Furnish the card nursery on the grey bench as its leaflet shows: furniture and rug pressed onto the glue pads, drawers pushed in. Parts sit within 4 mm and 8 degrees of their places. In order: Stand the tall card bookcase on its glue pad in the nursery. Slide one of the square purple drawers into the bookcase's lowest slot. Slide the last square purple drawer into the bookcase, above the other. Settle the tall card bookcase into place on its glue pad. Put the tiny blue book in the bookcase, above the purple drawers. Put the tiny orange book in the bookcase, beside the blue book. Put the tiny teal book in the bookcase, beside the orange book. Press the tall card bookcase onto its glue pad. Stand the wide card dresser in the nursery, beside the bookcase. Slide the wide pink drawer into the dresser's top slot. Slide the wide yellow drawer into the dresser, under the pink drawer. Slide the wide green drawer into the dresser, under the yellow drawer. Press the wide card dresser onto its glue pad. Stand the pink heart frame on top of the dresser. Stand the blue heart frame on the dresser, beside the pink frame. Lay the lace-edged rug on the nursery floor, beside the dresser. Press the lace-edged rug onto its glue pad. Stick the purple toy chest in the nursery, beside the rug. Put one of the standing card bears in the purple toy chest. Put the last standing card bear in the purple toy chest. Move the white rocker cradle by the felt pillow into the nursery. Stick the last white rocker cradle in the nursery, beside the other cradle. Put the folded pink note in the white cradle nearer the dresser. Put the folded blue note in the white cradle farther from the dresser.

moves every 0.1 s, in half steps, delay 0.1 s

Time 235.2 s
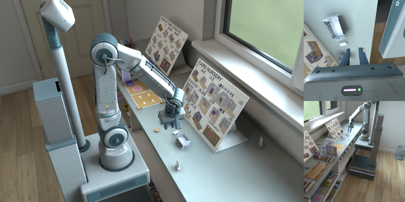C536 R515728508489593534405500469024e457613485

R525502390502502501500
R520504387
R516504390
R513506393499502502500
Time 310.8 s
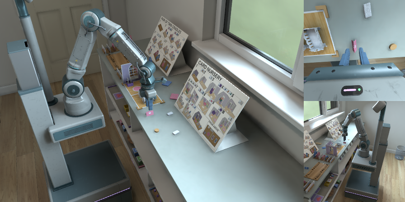C536 R489739568500600500538500407027e429622592

R501542503
R500530500
R500516500
R500506500
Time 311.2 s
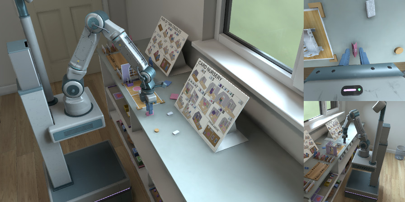C536 R490747569500600500538500407027e433625592

hold
hold
R500500500500500500480
hold
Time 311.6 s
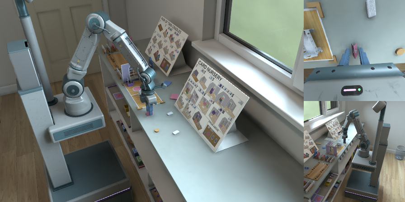C536 R489747569500600500538500407013e433625592

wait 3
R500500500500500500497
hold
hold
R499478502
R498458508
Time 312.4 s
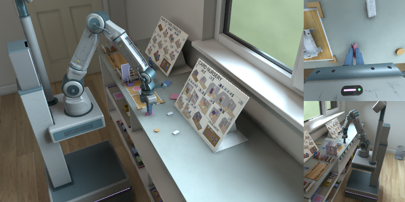C536 R489746569500600500538500407008e432624592

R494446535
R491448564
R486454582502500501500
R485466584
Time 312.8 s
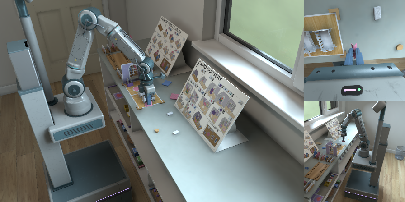C536 R487734581501600501538500407008e421619595

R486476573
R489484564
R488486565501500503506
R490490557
